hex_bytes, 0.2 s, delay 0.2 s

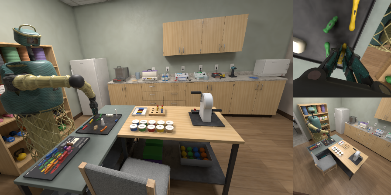R -683 662 1393, 0 100 0, -99 0 15, 15. Base. Camera 712, -2 33 94, 100 6 0

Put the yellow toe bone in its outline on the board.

8537FC738800800800F1A800800800
